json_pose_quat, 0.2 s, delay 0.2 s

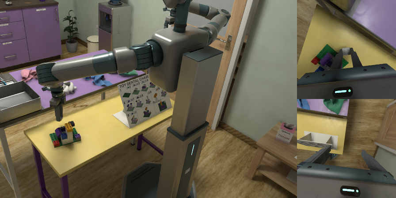R 444 -420 466, 0 0 -100, 0 -100 0, 128. L 545 450 70, 1 0 -100, 64 -77 0, 31. Base. Camera -763 1055 1134, 57 -62 -54, -69 -72 9
{"right": {"position": [0.444, -0.420, 0.466], "rotation": [0.000, 1.000, 0.000, -0.001], "gripper": 0.128}, "left": {"position": [0.545, 0.450, 0.070], "rotation": [0.000, 0.941, 0.338, 0.004], "gripper": 0.031}, "base": [0.000, 0.000, 0.000]}

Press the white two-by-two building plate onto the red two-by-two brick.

{"right": {"rotation": [0.001, 1.000, 0.000, -0.001]}, "left": {"position": [0.461, 0.509, 0.122], "rotation": [0.000, 0.866, 0.500, -0.003], "gripper": 0.021}}
